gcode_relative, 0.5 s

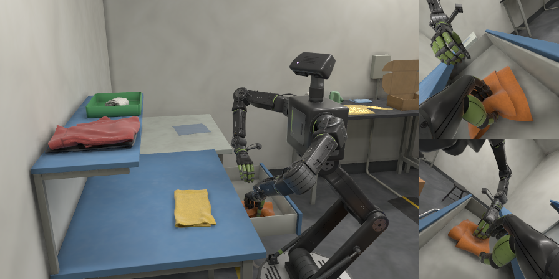R 298 -82 811, 0 41 -91, 1 91 41, 45, tips 15 17 124, 21 77 125, 4 77 125, -12 77 121, -28 79 110. L 297 56 715, 0 -15 -99, 0 99 -15, 38, tips 14 -19 124, 21 -73 125, 4 -72 125, -13 -73 122, -28 -75 110. Base. Camera 726 1529 1574, -13 -94 -31, -99 15 -1

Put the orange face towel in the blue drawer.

T1 G91 G1 X0.0 Y0.0 Z0.0 A0.0 B0.0 C0.0 S44.9
T2 G91 G1 X0.3 Y-5.0 Z0.4 A0.3 B-0.1 C0.0 S0.0
T2 M100 (thumb) 4.7 -42.0 -13.9
T2 M100 (index) -1.4 20.9 -5.4
T2 M100 (middle) 1.1 12.2 -2.9
T2 M100 (ring) 0.0 6.0 0.0
T2 M100 (little) 0.9 5.3 0.0
